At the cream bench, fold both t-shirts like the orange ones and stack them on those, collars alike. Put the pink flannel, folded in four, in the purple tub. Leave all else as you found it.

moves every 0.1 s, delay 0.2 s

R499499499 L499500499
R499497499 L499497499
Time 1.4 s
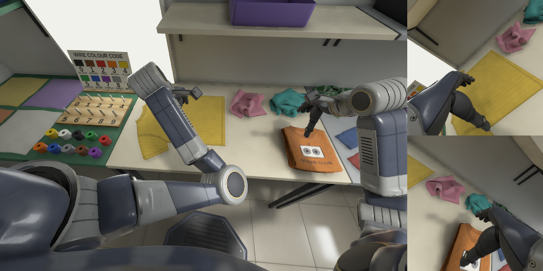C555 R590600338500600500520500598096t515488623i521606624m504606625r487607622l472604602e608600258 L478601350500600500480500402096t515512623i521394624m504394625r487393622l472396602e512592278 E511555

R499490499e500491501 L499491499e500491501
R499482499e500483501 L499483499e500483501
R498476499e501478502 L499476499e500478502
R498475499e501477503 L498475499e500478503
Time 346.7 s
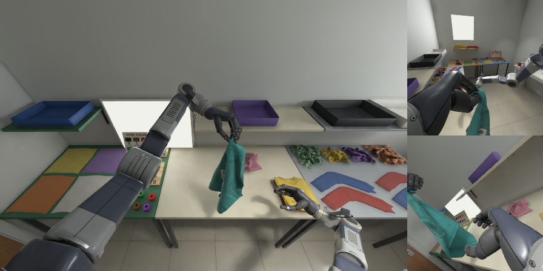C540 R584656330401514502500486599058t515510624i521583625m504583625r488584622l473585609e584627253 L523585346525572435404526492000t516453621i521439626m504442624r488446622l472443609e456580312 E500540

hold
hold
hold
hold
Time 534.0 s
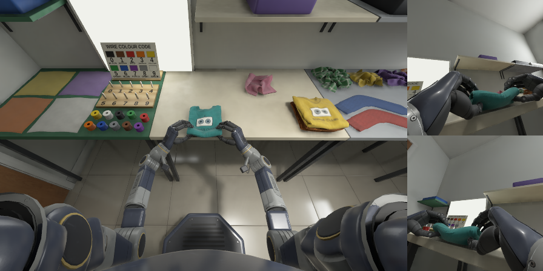C555 R518638354418527551500412547026t515527624i521567625m504569625r487567622l472569609e558630244 L485638356582527550500588453026t515473624i521433625m504431625r487433622l473431609e444631246 E500555

R500501497t500504500i500495500m500495500 L500501498t500496500i500505500m500505500
R500501498t500504500i500495500m500495500r500495500l500495500 L500502498t500496500i500505500m500505500r500505500l500505500
R500502498t500504500i500496500m500495500 L500502498t500496500i500505500m500505500
R500502498t500504500m500495500 L500501498t500496500m500505500
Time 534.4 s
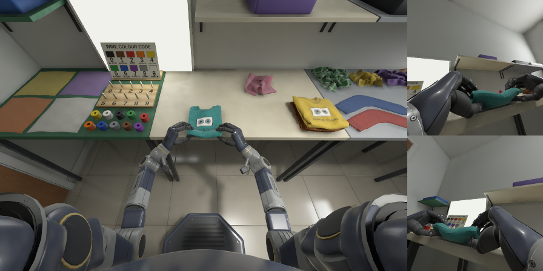C555 R518639353418527551500412547018t515530624i521562626m504564625r487562622l472564609e558630244 L485639355582527550500588453018t515470624i521438626m504436625r487438622l473436609e444631246 E500555

R500501498t500504500m500497500 L500501498t500496500m500503500
Rt500507498i500495498m500498499r500494500l500494500 Lt500493498i500505498m500502499r500506499l500506500
Rt501516495i499489497m500496498l500493500 Lt501484495i500510497m500504498r500507499l500507500
Rt502519493i499488496m500495498r501494499 Lt502481493i500512496m500505498
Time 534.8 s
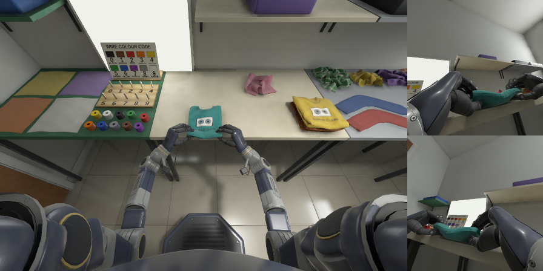C555 R518640353418527551500412547009t515534624i521558626m504558625r487558622l472560609e558630243 L485640354582527550500588453010t515467624i521442626m504442625r487442622l472440609e445631246 E500555

Rt501516494i499490497 Lt502485495i499509497r500503500
Rt501514495i500491497 Lt501487495i499508497r500502500l500501500
Rt501512496i500492497l500499500 Lt501488496i499507498m501503499r500502500l500501500
Rt502520492i499487495m501495498r500497500 Lt502480493i499512496m501505498
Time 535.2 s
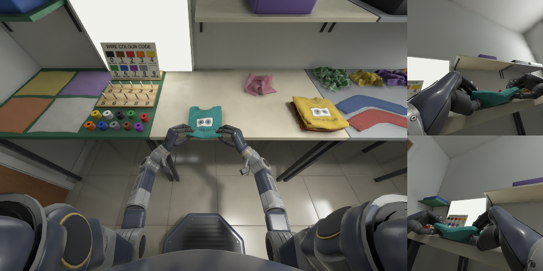C555 R518640353418527551500412547005t515536624i521556625m504556624r488553622l472553609e558630243 L485640354582527550500588453004t515464624i521445625m504444625r487448622l473447609e445631246 E500555

Rt502524490i499486494m501494498 Lt503476490i499514494m501506497l500501500
Li499514494r500502500l500501500
Rt502524490l501499500 Lt503476490i500515494m500507498
Rt502525490i498486495 Ll500501500
Rm500494497 Li499515494
Ri498485494r500497499l500499500 Lt502474489i497515494m500507497r501503499l500501500
Rt502525489i498484493m500493497 Ll500501500
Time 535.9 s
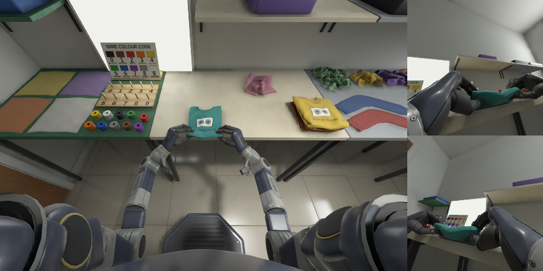C555 R518640353418527551500412547004t516536624i522555625m504555625r487552623l473552609e558630243 L485640354582527550500588453003t516464624i523446626m504445625r487449622l473448609e445631246 E500555

Rr500497499l500499500 Ll500501500
Li500516494
Ll500501500
Ri499484494 Lm501507497
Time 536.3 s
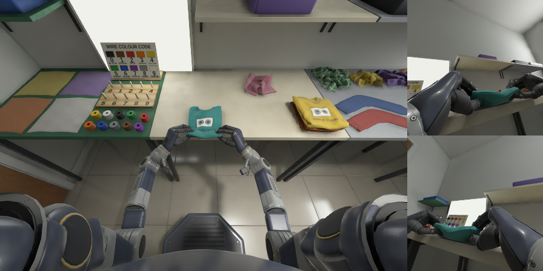C555 R518640353418527551500412547004t516536624i521555626m504555625r487551623l473551609e558630243 L485640354582527550500588453003t515463624i520445626m504446625r488450622l473449609e445631246 E500555

hold
Rt502526489r501497499 Lt502473489
hold
Rm501493497
Rl500499500 Lr500503499l500501500
R500498499 L500498499i497516493
R500495500501500500500 L500495500
R501490501 L499490500501500500500
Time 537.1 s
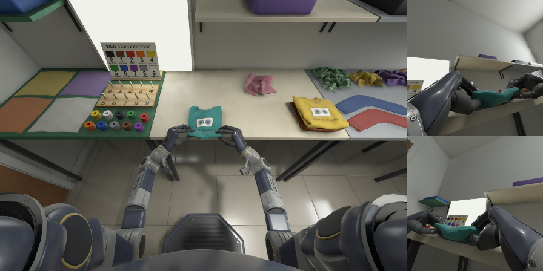C555 R518640353418527551500412547004t516536624i523555626m504554625r487551623l473550609e558630243 L485640354582527550500588453003t516464624i523446626m504446625r487450622l473450609e445631246 E500555

R501485501501500500500 L499485501i499517493
R501480502501500500500 L499480502501500500500
R501476503502500500500e505500501 L499476503502500500500
R501473505e508499502 L498473504m500508496
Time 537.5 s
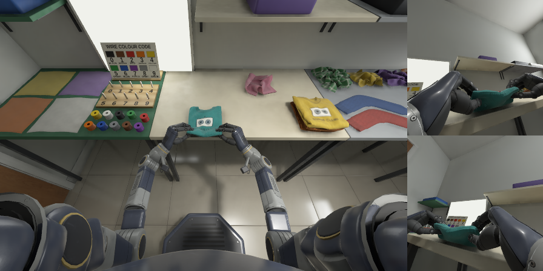C555 R518636353418527551500411546004t516536624i523555626m504554625r487550623l473550609e557630243 L485636355582527550500589454003t515464624i521446626m504446625r487452622l473451609e445631245 E500555

R501472506502500500500 L499471506502500500500
R500472506 L500472507
R499472507502500501500 L500473507502500500500
R500473509 L500473508
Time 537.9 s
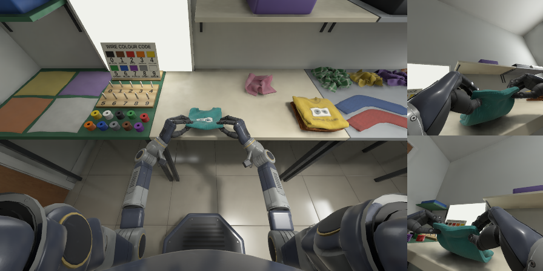C555 R518625356418526552500410544004t516536624i523555626m504554625r487550622l473550609e560630244 L484625357582525551499590456003t516464625i523446626m504446625r487452622l473451609e444631246 E500555

R500474511502500500500 L500473511502500499500
R500473512 L500474512
R500473511501501500500 L500474512501500500500
R501473511e516495515 L500473511e489497515
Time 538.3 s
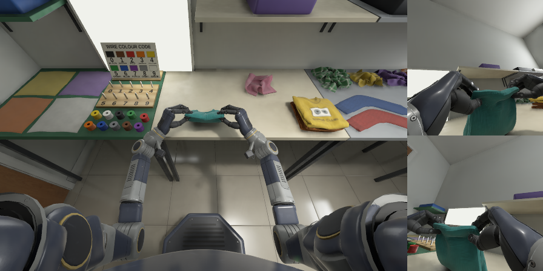C555 R518613360418524552500409542004t517536624i523555626m504554625r487550622l473550609e565629249 L484613362582524552500591458003t516464625i523446626m504446625r487452622l473451609e442630250 E500555

R500474510501500500500e517494516 L500473510501500500500
R500473509e515493517 L499473509
R500473509e514493516 L501473509
R500473509e513492516 L500472509
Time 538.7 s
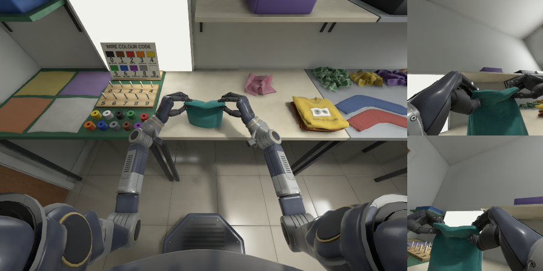C555 R518602366418524553500409541004t517536624i523555626m504554625r487550622l473550609e572627255 L484602367582524552500591459003t516464625i523446626m504446625r487452622l473451609e438629257 E500555

R500472508e513491517 L500473508
R500472508e513490517 L500473508
R500472507e513490517 L500472507
R500473507e513489517 L500472507
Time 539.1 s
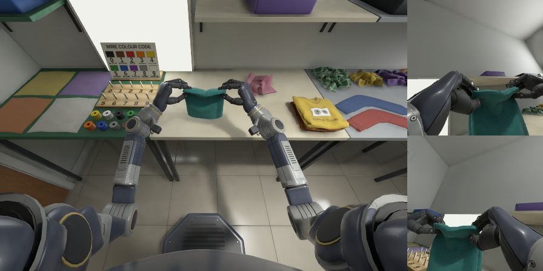C555 R518590370418524552500409541004t517536624i523555626m504554625r487550622l473550609e578624262 L484590371582523552500591459003t516464625i523446626m504446625r487452622l473451609e435627264 E500555

R500476506e512489515 L499476506
R500480504e509490513 L499480504
R500484503e506493510 L500484503
R500489502e504495507 L500489502
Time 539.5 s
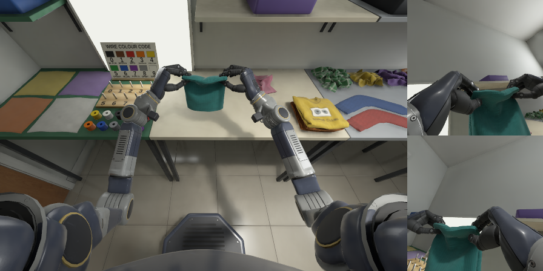C555 R518579373418524553500409541004t517536624i523555626m504554625r487550622l473550609e584619269 L484579375582523552500591459003t516464625i523446626m504446625r487452622l473451609e431624271 E500555

R500494500e502497504 L500494500
Re500499501
hold
hold
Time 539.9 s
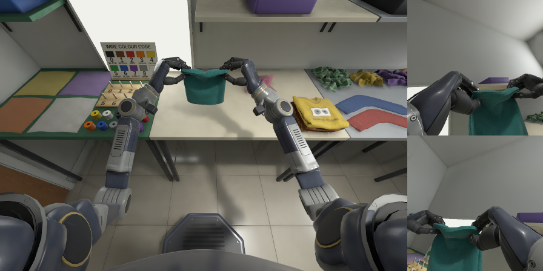C555 R518574375418524553500409541004t517536624i523555626m504554625r487550622l473550609e586616272 L484574376582523552500591459003t516464625i523446626m504446625r487452622l473451609e429622274 E500555

hold
hold
L499500499
hold
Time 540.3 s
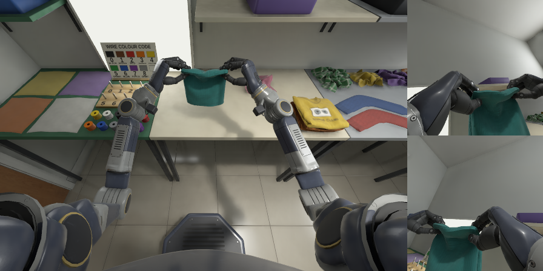C555 R518574375418524553500409541004t517536624i523555626m504554625r487550622l473550609e586616272 L484574376582523552500591459003t516464625i523446626m504446625r487452622l473451609e429622274 E500555

hold
hold
hold
hold
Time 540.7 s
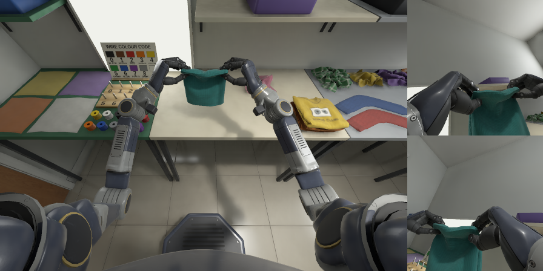C555 R518574375418524553500409541004t517536624i523555626m504554625r487550622l473550609e586616272 L484574376582523552500591459003t516464625i523446626m504446625r487452622l473451609e429623273 E500555

hold
hold
hold
hold
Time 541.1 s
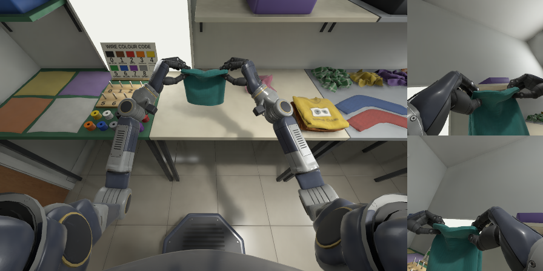C555 R518574375418524553500409541004t517536624i523555626m504554625r487550622l473550609e586616272 L484574376582523552500591459003t516464625i523446626m504446625r487452622l473451609e429623273 E500555

hold
hold
hold
hold
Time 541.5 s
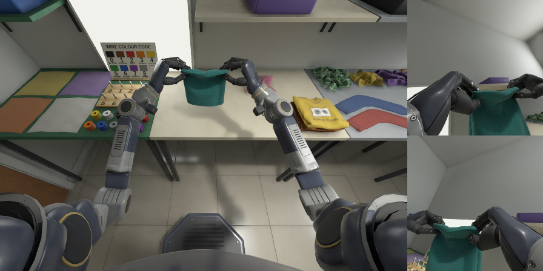C555 R518574375418524553500409541004t517536624i523555626m504554625r487550622l473550609e586616272 L484574376582523552500591459003t516464625i523446626m504446625r487452622l473451609e429622273 E500555

hold
hold
hold
hold
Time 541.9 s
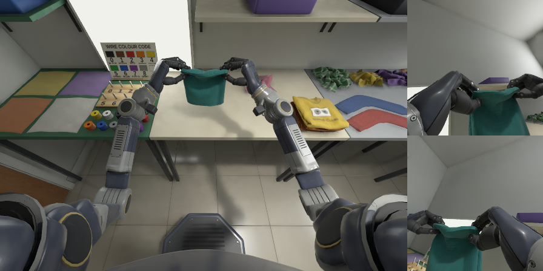C555 R518574375418524553500409541004t517536624i523555626m504554625r487550622l473550609e586616272 L484574376582523552500591459003t516464625i523446626m504446625r487452622l473451609e429622273 E500555

hold
hold
hold
B500498500
B501493500
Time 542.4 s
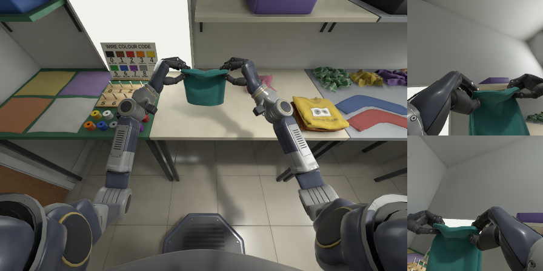C555 R518574375418524553500409541004t517536624i523555626m504554625r487550622l473550609e586616272 L484574376582523552500591459003t516464625i523446626m504446625r487452622l473451609e429622273 E500555

B502486500
B503478500
B503471500
B504464500
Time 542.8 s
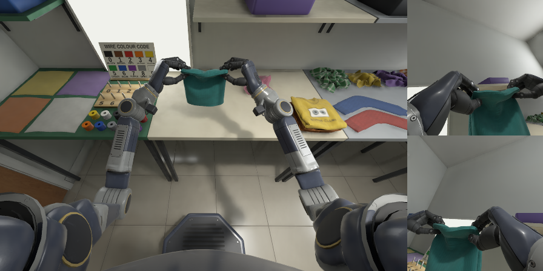C555 R518574375418524553500409541004t517536624i523555626m504554625r487550622l473550609e586616272 L484574376582523552500591459003t516464625i523446626m504446625r487452622l473451609e429622273 E500555

L502499498 B505458500
B506452500
B506447500
B507442500
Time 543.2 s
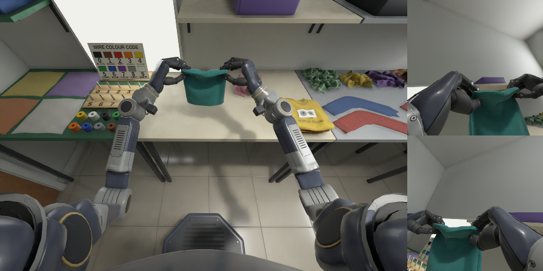C555 R518574375418524553500409541004t517536624i523555626m504554625r487550622l473550609e584616272 L484574376582523552500591459003t516464625i523446626m504446625r487452622l473451609e427623273 E500555

B508438500
B508435500
B508433500
B508431500
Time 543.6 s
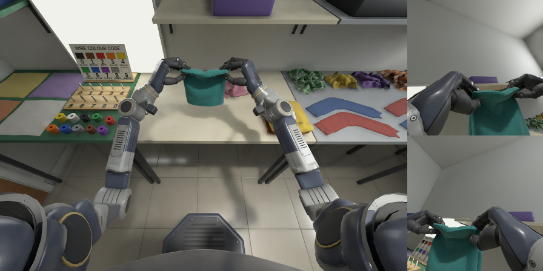C555 R518574375418524553500409541004t517536624i523555626m504554625r487550622l473550609e583616272 L484574376582523552500591459003t516464625i523446626m504446625r487452622l473451609e426623273 E500555

B508430500
B508429500
B508430500
B508432500
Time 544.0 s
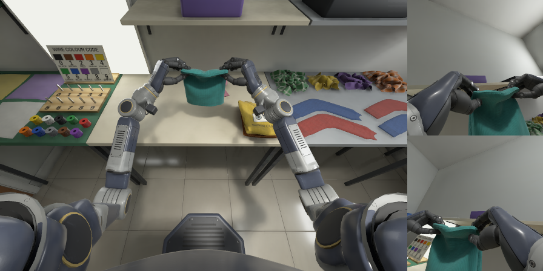C555 R518574375418524553500409541004t517536624i523555626m504554625r487550622l473550609e582616272 L484574376582523552500591459003t516464625i523446626m504446625r487452622l473451609e425623273 E500555

B508434500
B508437500
B507441500
B507445500
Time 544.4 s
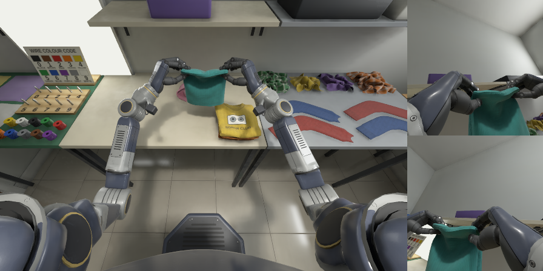C555 R518574375418523553500409541004t517536624i523555626m504554625r487550622l473550609e582616272 L484574376582523552500591459003t516464625i523446626m504446625r487452622l473451609e425623273 E500555

B506450500
B505456500
B504463500
B504469500
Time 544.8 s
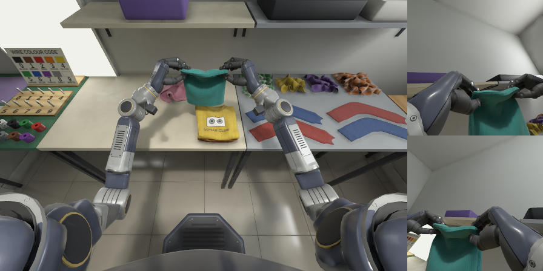C555 R518574375418523553500409541004t517536624i523555626m504554625r487550622l473550609e583616272 L484574376582523552500591459003t516464625i523446626m504446625r487452622l473451609e426623273 E500555

B503476500
B502483500
B501490500
hold
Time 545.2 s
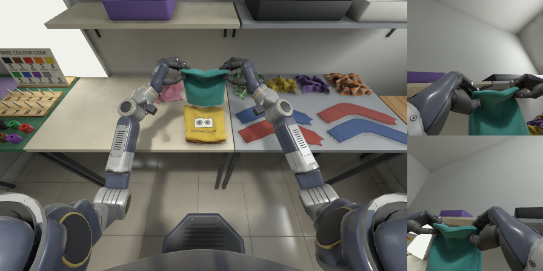C555 R518574375418523553500409541004t517536624i523555626m504554625r487550622l473550609e584616272 L484574376582523552500591459003t516464625i523446626m504446625r487452622l473451609e428623273 E500555

hold
hold
hold
hold
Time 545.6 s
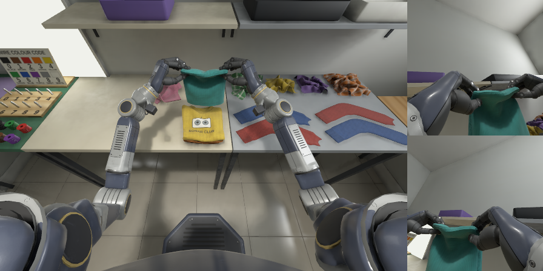C555 R518574375418524553500409541004t517536624i523555626m504554625r487550622l473550609e586616272 L484574376582523552500591459003t516464625i523446626m504446625r487452622l473451609e429623273 E500555

hold
hold
hold
hold
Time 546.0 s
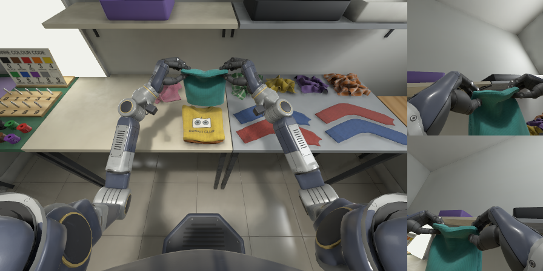C555 R518574375418524553500409541004t517536624i523555626m504554625r487550622l473550609e586616272 L484574376582523552500591459003t516464625i523446626m504446625r487452622l473451609e429623273 E500555

hold
hold
hold
hold
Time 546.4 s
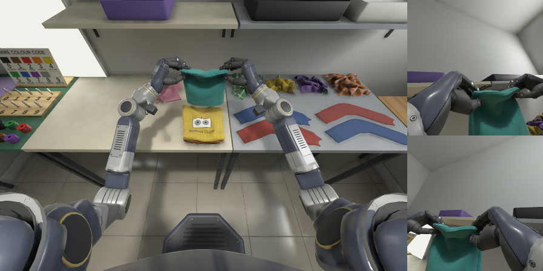C555 R518574375418524553500409541004t517536624i523555626m504554625r487550622l473550609e586616272 L484574376582523552500591459003t516464625i523446626m504446625r487452622l473451609e429623273 E500555

hold
hold
R499500502 L499500503
R498502506 L498502507
R497505511 L497505510
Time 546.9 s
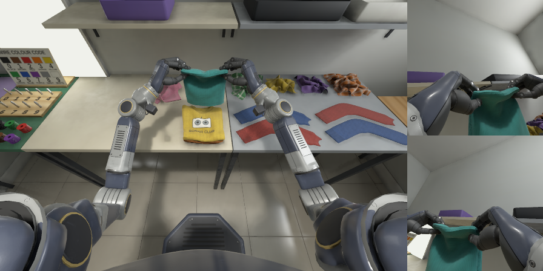C555 R518574375418524553500409541004t517536624i523555626m504554625r487550622l473550609e586616272 L484574376582523552500591459003t516464625i523446626m504446625r487452622l473451609e429623273 E500555

R496507513 L497507512
R496510512 L497509512
R497513510 L497512510
R498515505 L498515506
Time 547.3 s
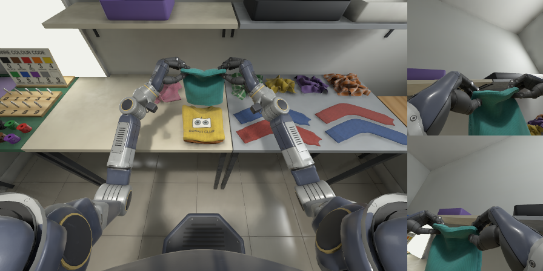C555 R517576379418524553500409541004t517536624i523555626m504554625r487550622l473550609e583616275 L483576381582523552500591459003t516464625i523446626m504446625r487452622l473451609e430621276 E500555

R499516501 L499516501
R500517497 L500518497
R500518495e494506492 L500518495
R500517492e496506491 L500517492
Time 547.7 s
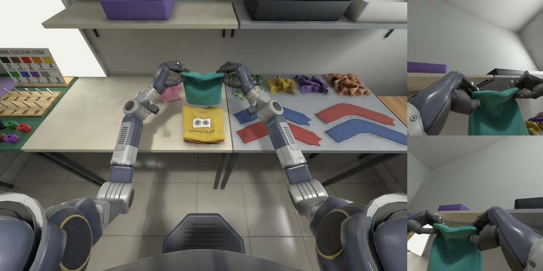C555 R516583382418524553500409541004t517536624i523555626m504554625r487550622l473550609e579618276 L482583384582523552500591459003t516464625i523446626m504446625r487452622l473451609e432622277 E500555

R500516490e495507489 L499516490
R500514487e495507487 L499514487
R500513485e495507485 L500513484
R500513482e494508483 L500513483
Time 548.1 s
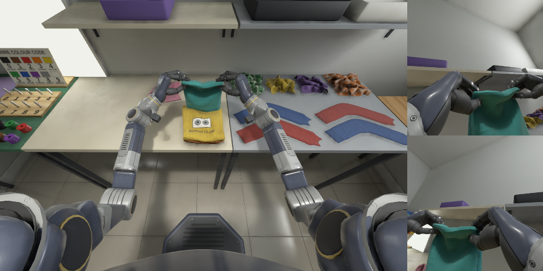C555 R516591380418523553500409541004t517536624i523555626m504554625r487550622l473550609e576621271 L482591381582523552500591459003t516464625i523446626m504446625r487452622l473451609e434624272 E500555

R500513482e493508482 L500513482
R499513483e493507483 L500513482
R499512483 L500512483
R500513484 L500513484
